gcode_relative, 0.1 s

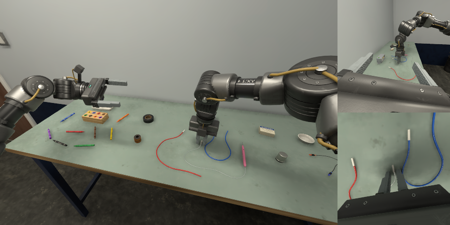R 602 -62 18, 4 -1 -100, -22 -98 0, 17. L 598 269 235, 15 -99 -7, -96 -13 -25, 110. Camera 139 13 486, 81 12 -57, 15 -99 0

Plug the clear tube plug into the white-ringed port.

T1 G91 G1 X0.1 Y0.6 Z-2.0
T2 G91 G1 X-0.1 Y0.1 Z0.0
